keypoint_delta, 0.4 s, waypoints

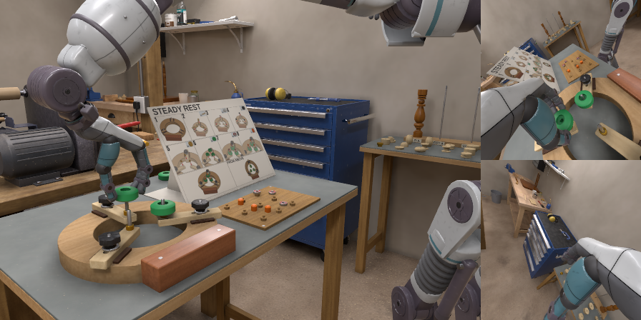R 533 -200 1516, 0 100 0, -5 0 100, 119, tips 21 -14 152, 30 130 154, 6 130 155. L -254 260 786, -1 100 0, -60 0 -80, 46, tips 22 -24 153, 34 -90 155, 9 -90 154. Base. Camera 373, 0 24 97, 100 0 0

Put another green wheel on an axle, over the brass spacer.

Rm500500500 L500512500509500512491500488t501483497i499509498m500508498 B500500500
